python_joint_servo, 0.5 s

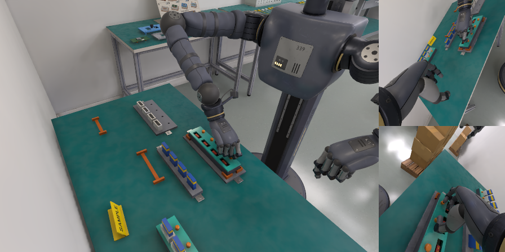R joints 97 26 -119 107 92 -25 -5, 441 22 45, 1 2 -100, 14 99 2, 24, tips 16 19 106, 17 73 106, 6 44 74, -10 40 66, -21 39 60. L joints 48 93 -43 126 100 -58 -9, 408 317 184, -1 1 -100, -74 67 1, 27, tips 15 -18 124, 15 -76 125, 7 -43 74, -10 -40 66, -21 -39 59. Torso joints 648. Base. Camera 919 356 646, -51 -57 -64, -75 66 1
right.servo_j([1.699, 0.458, -2.083, 1.872, 1.605, -0.441, -0.086])
right.gripper.move(0.024)
right.move_thumb(0.016, 0.019, 0.106)
right.move_index(0.017, 0.073, 0.106)
right.move_middle(0.006, 0.044, 0.074)
right.move_ring(-0.010, 0.040, 0.066)
right.move_little(-0.021, 0.039, 0.060)
left.servo_j([0.839, 1.616, -0.744, 2.205, 1.745, -1.005, -0.161])
left.gripper.move(0.027)
left.move_thumb(0.015, -0.018, 0.124)
left.move_index(0.015, -0.076, 0.125)
left.move_middle(0.007, -0.043, 0.074)
left.move_ring(-0.010, -0.040, 0.066)
left.move_little(-0.021, -0.039, 0.059)
torso.move(0.648)
base.move(0.000, 0.000, 0.000)

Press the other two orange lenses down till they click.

right.servo_j([1.662, 0.415, -2.102, 1.819, 1.598, -0.462, -0.097])
right.move_thumb(0.018, 0.020, 0.106)
right.move_index(0.016, 0.075, 0.108)
left.servo_j([0.838, 1.601, -0.743, 2.188, 1.744, -1.016, -0.167])
left.move_little(-0.022, -0.039, 0.060)
torso.move(0.646)
